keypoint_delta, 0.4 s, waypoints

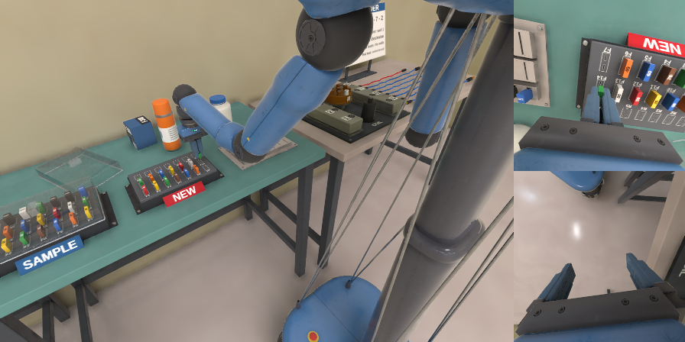R 674 567 1002, 0 100 0, -74 0 67, 94. L -254 529 842, 0 100 0, -83 0 -56, 8. Base. Camera 614, -4 60 80, 100 6 0

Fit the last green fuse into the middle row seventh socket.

R500500500 L499507500507499505494499496 B500500500
